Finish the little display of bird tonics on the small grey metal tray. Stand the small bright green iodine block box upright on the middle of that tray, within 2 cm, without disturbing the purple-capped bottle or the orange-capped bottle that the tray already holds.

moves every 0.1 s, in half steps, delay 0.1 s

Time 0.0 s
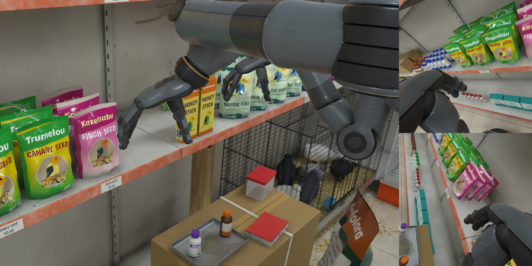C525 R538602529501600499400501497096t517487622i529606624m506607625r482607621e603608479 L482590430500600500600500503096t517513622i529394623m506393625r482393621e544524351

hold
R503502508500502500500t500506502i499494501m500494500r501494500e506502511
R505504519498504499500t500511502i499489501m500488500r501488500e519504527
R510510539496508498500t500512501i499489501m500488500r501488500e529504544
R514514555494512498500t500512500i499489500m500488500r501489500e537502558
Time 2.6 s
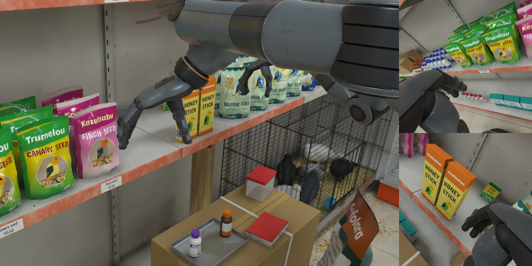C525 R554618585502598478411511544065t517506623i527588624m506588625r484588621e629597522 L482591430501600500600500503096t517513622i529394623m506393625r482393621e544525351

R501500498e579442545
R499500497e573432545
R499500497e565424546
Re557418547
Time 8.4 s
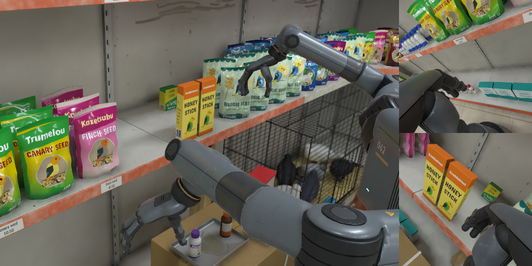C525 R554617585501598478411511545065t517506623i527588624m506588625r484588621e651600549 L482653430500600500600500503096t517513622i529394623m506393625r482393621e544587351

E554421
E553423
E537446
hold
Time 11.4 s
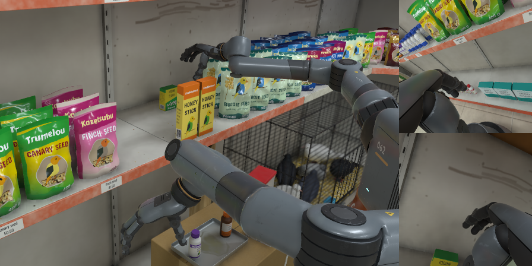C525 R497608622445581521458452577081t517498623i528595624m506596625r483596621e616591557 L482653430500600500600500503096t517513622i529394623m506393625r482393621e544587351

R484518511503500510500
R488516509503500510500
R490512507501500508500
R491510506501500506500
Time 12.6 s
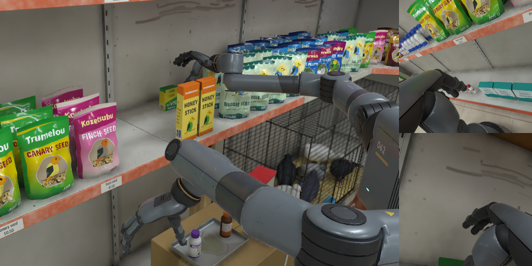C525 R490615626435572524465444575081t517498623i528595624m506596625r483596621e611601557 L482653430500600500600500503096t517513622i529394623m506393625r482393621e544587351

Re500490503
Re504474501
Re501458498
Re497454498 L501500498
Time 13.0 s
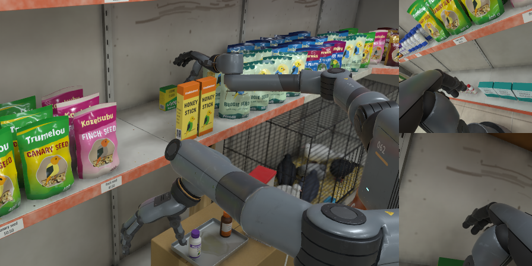C525 R490615626435572524465444575081t517498623i528595624m506596625r483596621e611598557 L482653430500600500600500503096t517513622i529394623m506393625r482393621e544587351

R500502500e496456495
Re495458494
Re492464494
Re493466492
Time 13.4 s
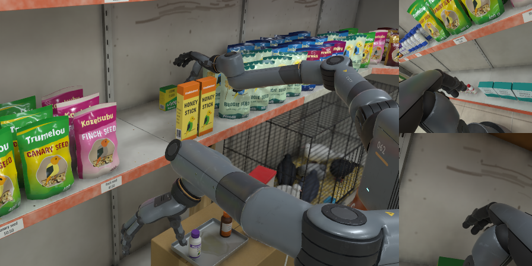C525 R490615626435572524465444575081t517498623i528595624m506596625r483596621e610589556 L482653430500600500600500503096t517513622i529394623m506393625r482393621e544587351

hold
R501500498
hold
hold
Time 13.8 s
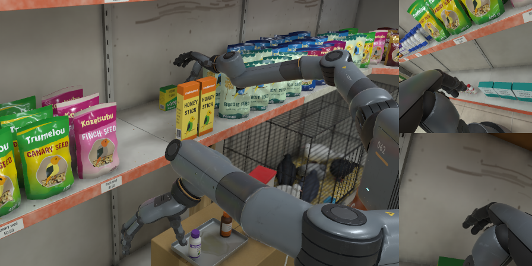C525 R490615626435572524465444575081t517498623i528595624m506596625r483596621e609585556 L482653430500600500600500503096t517513622i529394623m506393625r482393621e544587351

R499502502t500499500i500501500r500501500
R496504505i500502500m500501500
R494504508500498497500r500501500
R494506508
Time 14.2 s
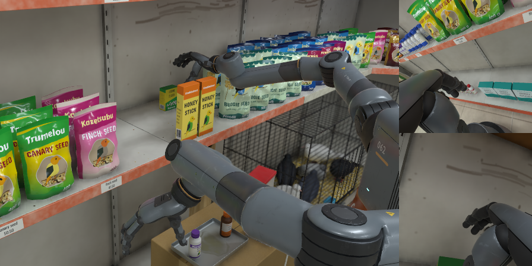C525 R489615626435572524465444575083t517497623i528597624m506596625r483596621e608586556 L482653430500600500600500503096t517513622i529394623m506393625r482393621e544587351

R494508508501498498500
R491512508502498497500
R489514512502498497500
R487516513504498495500
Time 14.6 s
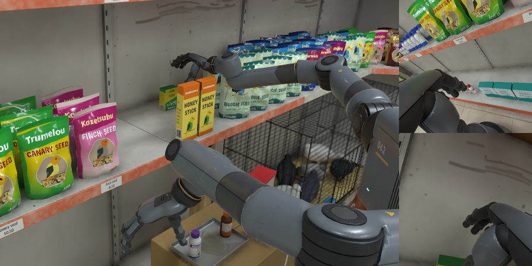C525 R488617628437574524462444574083t517497623i528597624m506597625r483597621e606589556 L482653430500600500600500503096t517513622i529394623m506393625r482393621e544587351

R487518513504498495500
R485520513504498495500
R482526517508498493500
R481532518510498493500
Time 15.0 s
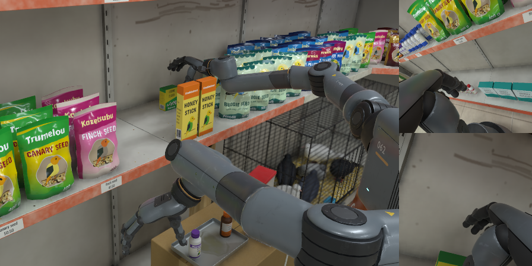C525 R484623632440576525458443571083t517497623i528597624m506597625r483597621e599596556 L482653430500600500600500503096t517513622i529394623m506393625r482393621e544587351

R479538517512498491500
R482542517512498491500
R483542515512500491500
R485544516511500488500
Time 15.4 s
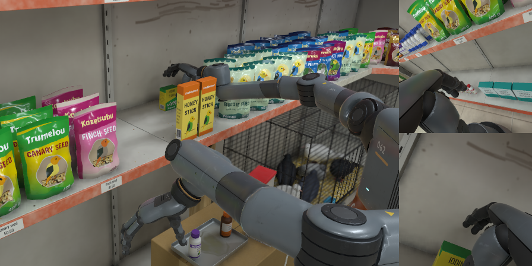C525 R480632636445577531453440565083t517497623i528597624m506597625r483597621e591605554 L482653430500600500600500503096t517513622i529394623m506393625r482393621e544587351

R486542515510500487500
R487538513507500488500
R493528510504500491500
R495516506504500495500
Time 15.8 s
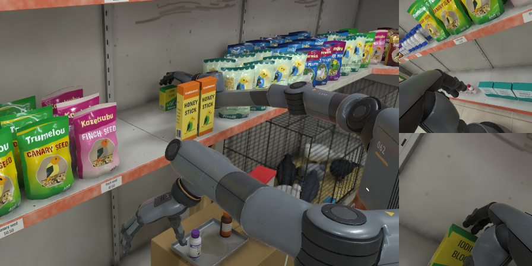C525 R478640639451580535448441562083t517497623i528597624m506597625r483597621e583609551 L482653430500600500600500503096t517513622i529394623m506393625r482393621e544587351

hold
R500502500
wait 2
Rt500504500i500496500m500497500r500498500
Rt500507500i499494500m500495500r500496500
Ri499494500m500495500r500496500
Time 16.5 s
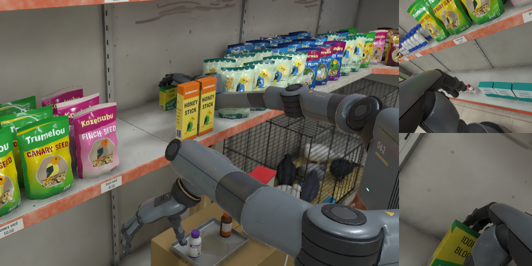C525 R477641639452580536447441561082t517498623i528596624m506596625r483596621e580610549 L482653430500600500600500503096t517513622i529394623m506393625r482393621e544587351

Rt500506500i499494500m500495500r500496500
Rt500506500i499494500m500495500r500496500
Rt500506500i499494500m500495500r500496500
Rt500506500i499494500m500495500r500495500
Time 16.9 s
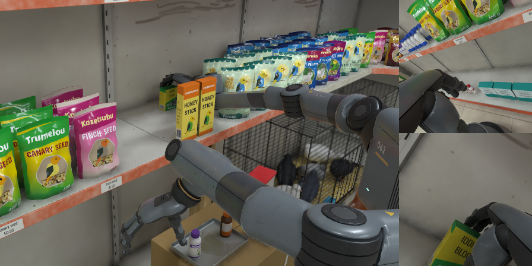C525 R477641639452580536447441561064t517507623i527587624m506589625r484590621e580610549 L482653430500600500600500503096t517513622i529394623m506393625r482393621e544587351

Rt500505500i499494500m500495500r500495500
Rt500504500i499495500m500495500r500495500
Rt500504500i500495500m500495500r500495500
Rt500504500i500495500m500495500r500495500
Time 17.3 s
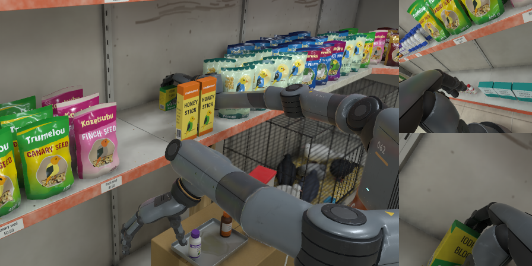C525 R477641639452580536447441561053t517512623i527581624m506583625r484585621e580610549 L482653430500600500600500503096t517513622i529394623m506393625r482393621e544587351

Rt500504500i500495500m500495500r500495500
Rt500499500i500501500m500495500r500495500
Rm500495500r500495500
Rm500495500r500495500
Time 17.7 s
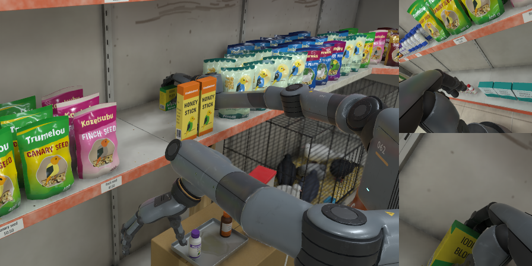C525 R477641639452580536447441561047t517513623i526578625m506576625r485578621e580610549 L482653430500600500600500503096t517513622i529394623m506393625r482393621e544587351

Rm500495500r500495500
Rm500495500r500495500
Rm500495500r500501500
Rm500494500
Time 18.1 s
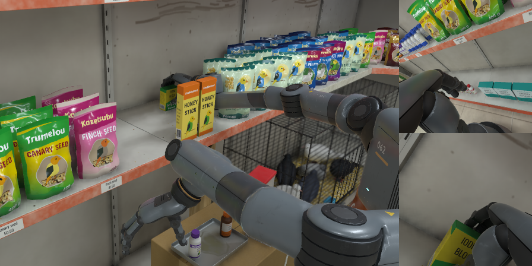C525 R477641639452580536447441561046t517512623i527579625m506571625r485574621e580610549 L482653430500600500600500503096t517513622i529394623m506393625r482393621e544587351

Rt500505500i500498500m500499499r500499500
Rt501512500i500495500m500499499r500498499
Rt501518498i499492499m500498498r500497499
R500500500i499493499m500496498r500498499
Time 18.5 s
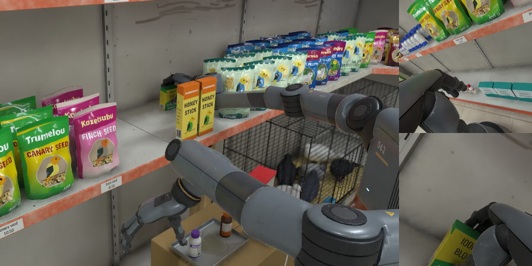C525 R477641639452580536447441561042t517515624i526577625m506570625r485574621e580610549 L482653430500600500600500503096t517513622i529394623m506393625r482393621e544587351

Rt500513498i499492499m500490498
Ri499492499m500489498r500499500
hold
Rt500514497m500490497
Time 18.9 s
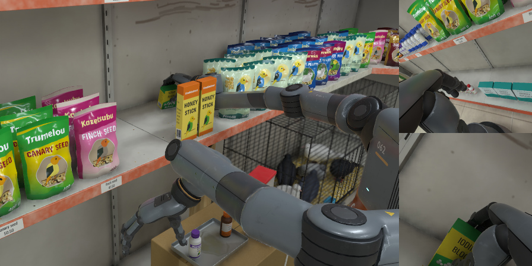C525 R477641639452580536447441561032t517521623i526572624m506568625r485572620e580610549 L482653430500600500600500503096t517513622i529394623m506393625r482393621e544587351

R500500500m500491498r500499500
R503488500
R508474499502500504500
R512454497502502507500
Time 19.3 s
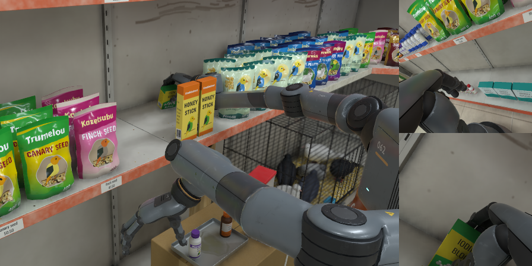C525 R477641639452580536447441561032t517520623i526570624m506567625r485571620e581609550 L482653430500600500600500503096t517513622i529394623m506393625r482393621e544587351

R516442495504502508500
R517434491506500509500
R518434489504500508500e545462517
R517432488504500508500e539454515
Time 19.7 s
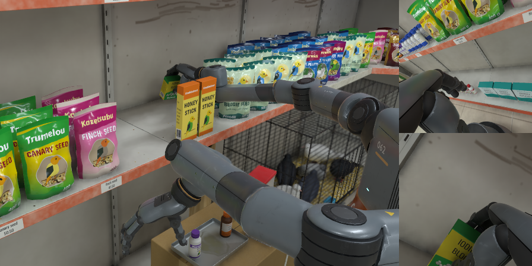C525 R481629638448576539451436560032t517520623i526570624m506567625r485571620e590605554 L482653430500600500600500503096t517513622i529394623m506393625r482393621e544587351

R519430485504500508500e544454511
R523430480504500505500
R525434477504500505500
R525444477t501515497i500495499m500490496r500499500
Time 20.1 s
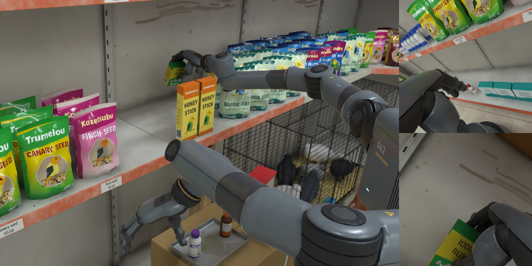C525 R485614635444572541455432558030t517521623i526570624m506567625r485571620e600595556 L482653430501600500600499503096t517513622i529394623m506393625r482393621e544587351

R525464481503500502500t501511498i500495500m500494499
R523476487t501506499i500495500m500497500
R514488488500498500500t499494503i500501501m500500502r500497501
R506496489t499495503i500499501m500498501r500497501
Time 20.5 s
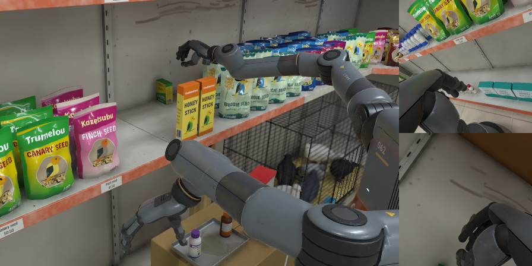C525 R490604631442569543457429556006t518537620i525563623m506557623r485570620e607582555 L482653430500600500600500503096t517513622i529394623m506393625r482393621e544587351

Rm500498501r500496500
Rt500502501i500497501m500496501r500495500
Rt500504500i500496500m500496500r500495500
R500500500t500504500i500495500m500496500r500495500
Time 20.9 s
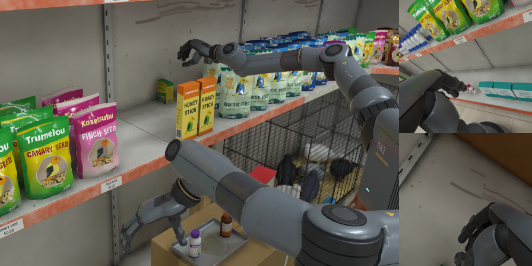C525 R491604630442570542456430556010t517532623i525562625m506555624r486565621e607579554 L482653430500600500600500503096t517513622i529394623m506393625r482393621e544587351

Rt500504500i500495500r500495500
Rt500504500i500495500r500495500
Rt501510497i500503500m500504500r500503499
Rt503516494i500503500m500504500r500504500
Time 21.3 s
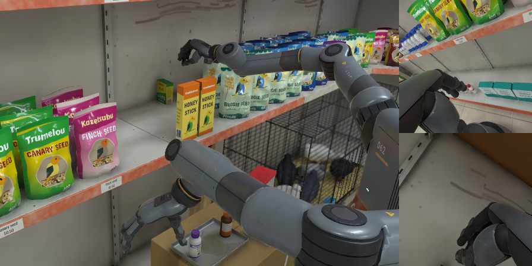C525 R490604630442570542457430556000t517537623i524557625m506551624r486559621e607579554 L482653430500600500600500503096t517513622i529394623m506393625r482393621e544587351

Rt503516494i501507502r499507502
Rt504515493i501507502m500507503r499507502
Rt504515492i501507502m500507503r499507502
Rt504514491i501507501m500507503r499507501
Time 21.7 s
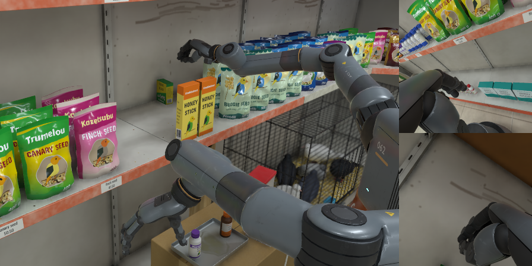C525 R491604630442570542456430556000t520553618i525564626m506557625r486566622e607579554 L482653430500600500600500503096t517513622i529394623m506393625r482393621e544587351

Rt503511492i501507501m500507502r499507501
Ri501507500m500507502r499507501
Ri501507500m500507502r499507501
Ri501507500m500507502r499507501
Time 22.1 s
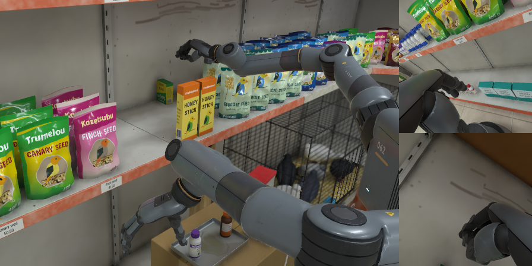C525 R491604630442570542456430556000t523565610i526575628m506566629r485575624e607579554 L482653430500600500600500503096t517513622i529394623m506393625r482393621e544587351

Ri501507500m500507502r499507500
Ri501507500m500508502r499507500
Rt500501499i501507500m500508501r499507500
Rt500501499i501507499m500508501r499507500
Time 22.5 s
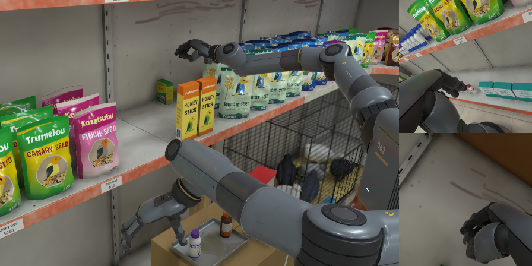C525 R491604630442570542456430556000t524568608i527584628m506575631r484584624e607579554 L482653430500600500600500503096t517513622i529394623m506393625r482393621e544587351

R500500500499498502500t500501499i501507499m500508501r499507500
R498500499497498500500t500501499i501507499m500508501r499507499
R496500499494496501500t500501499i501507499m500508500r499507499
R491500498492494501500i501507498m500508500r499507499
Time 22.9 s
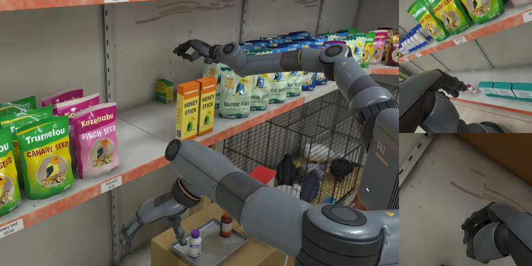C525 R490604630442570541456430557004t524569607i528593627m506585633r483592624e607580554 L482653430500600500600500503096t517513622i529394623m506393625r482393621e544587351

R490504500492492501500m500508500r499507499
R488504499492492501500i501505499m500508500r499507498
R488506499490492500500i501507498m500508499r499507498
R487504500490494500500i501507498m500508499r499507498
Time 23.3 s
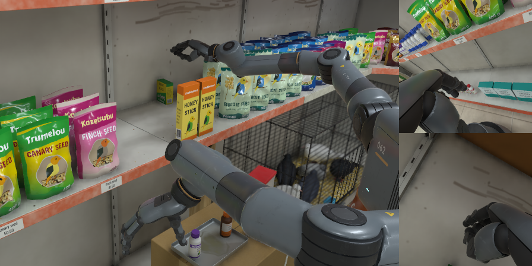C525 R488605629439572532453434559013t524569606i529602625m506597633r482602622e605584555 L482653430500600500600500503096t517513622i529394623m506393625r482393621e544587351

R489506502493496500500i500504499m500508499r499507498
R490506503496496499500i500503499m500507499r499507498
R495506504496496499500i500503499m500506499r499507497
R496504505496498499500m500504499r499507497
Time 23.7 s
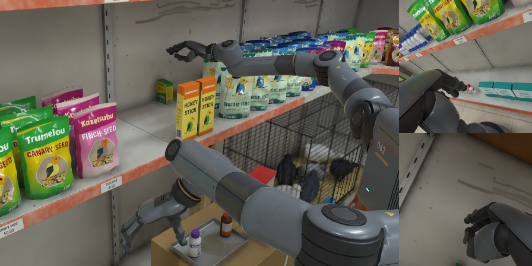C525 R485607629438574526450438560021t524569606i529608623m506606631r482611620e602585555 L482653430500600500600500503096t517513622i529394623m506393625r482393621e544587351

R496506505497500498500i500503499m500503499r499507497
R496504505497500498500i500503499m500503499r499507497
R496506505498502496500i500503499m500503499r499507497
R497506508i500503499m500503499r499507496
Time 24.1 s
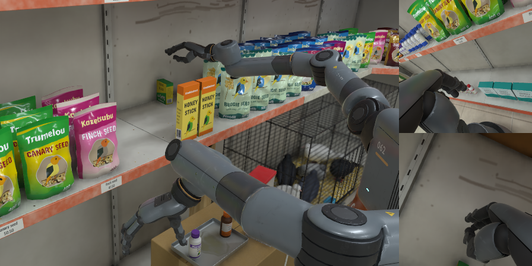C525 R484608630439576523449440562025t524569606i530611621m506611630r481620616e600584555 L482653430500600500600500503096t517513622i529394623m506393625r482393621e544587351

R498506509501502496500i500503499m500503499r499507496
R501510508501502496500i500503499m500503499r499506496
R501508508501504496500i500503499m500503499r499506496
R502512511503506492500i500503498m500503498r499506495
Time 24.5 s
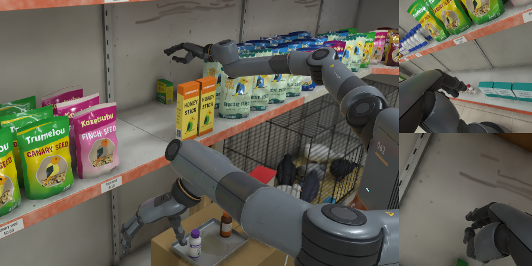C525 R484610632442578525448441562028t524570606i530614620m506614629r480629611e597583554 L482653430500600500600500503096t517513622i529394623m506393625r482393621e544587351

R501512516504508491500i500503498m500503498r499506495
R504516518507510490500m500503498r499506495
R505518519510510487500i500503499m500504498r499506495
R507518523511512486500m500505498r499506495
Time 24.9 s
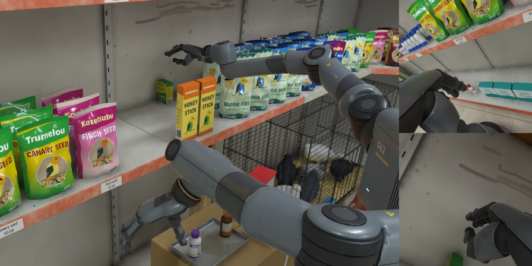C525 R485613636449580531448442563030t524570606i530614620m506618627r479636605e594582553 L482653430500600500600500503096t517513622i529394623m506393625r482393621e544587351

R507516520511512488500i500503498m500505497r499505494
R507514518510512490500i500503498m500504497r500504496
R506510512508510493500i500504498m500504498r500503496
R504506508506506495500i501506497m500506497
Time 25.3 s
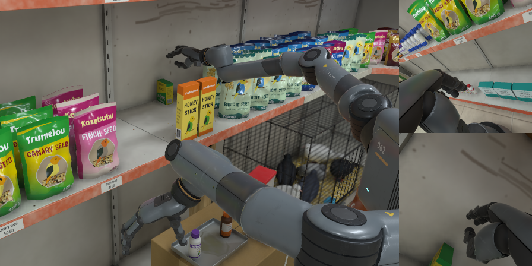C525 R486616640458581540448442563034t524570606i530617618m506623624r478642599e592583553 L482653430500600500600500503096t517513622i529394623m506393625r482393621e544587351

Rm500506497
Ri500503498m500504497
Ri500503498m500504497
Rm500504497
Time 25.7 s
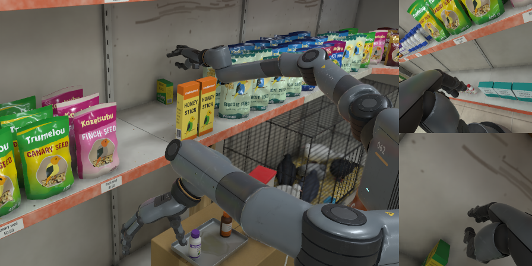C525 R487617641461581544449442563040t524570606i531622615m506630620r478644597e591584553 L482653430500600500600500503096t517513622i529394623m506393625r482393621e544587351

R500500500m500505496 L500502500
R500510500i500503498m500505496e500510500 L500510500e500510500
R500526500t500499500m500505496e500526500 L500526500e500526500
R500542500t500499501i500503498m500505497e500538500 L500542500e500538500
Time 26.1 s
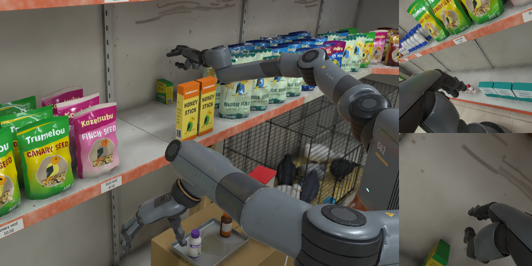C525 R487617642461581544449441563043t524570606i531625614m506635616r478644597e591585553 L482654430500600500600500503096t517513622i529394623m506393625r482393621e544588351

R500550500i500503498m500503498e500542500 L500548500e500542500
R500546500e500542500 L500544500e500542500
R501540498i500503498e500542500 L501540498e500542500
R501538498e500542500 L501540498e500542500
